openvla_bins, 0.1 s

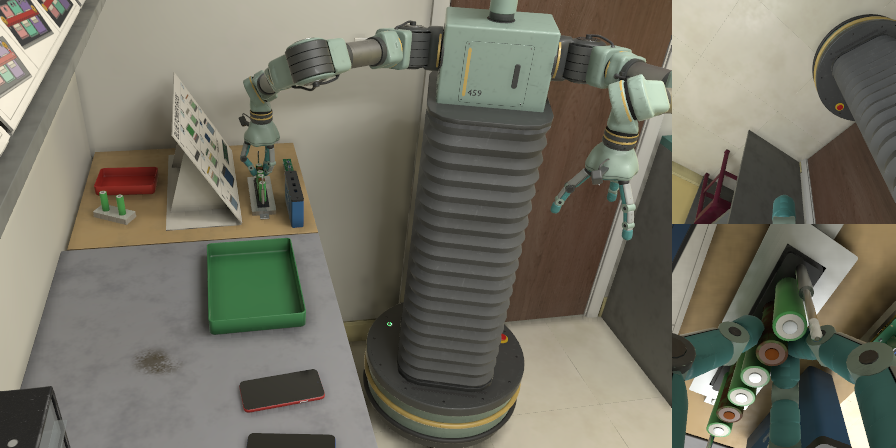R -202 -149 1797, -4 84 55, 98 -7 18, 10, tips 0 -23 148, 7 5 146, -7 5 146. L 525 -25 1303, -3 84 55, -99 -11 11, 142, tips 0 82 147, 71 -41 147, -71 -41 147. Base. Camera 929, 3 -84 -54

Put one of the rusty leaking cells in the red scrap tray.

128 127 127 128 128 128 0 128 128 128 128 128 128 128 128 128 128 128 128 128 128 128 255 128 128 128 128 128 128 128 128 128 128 128 128
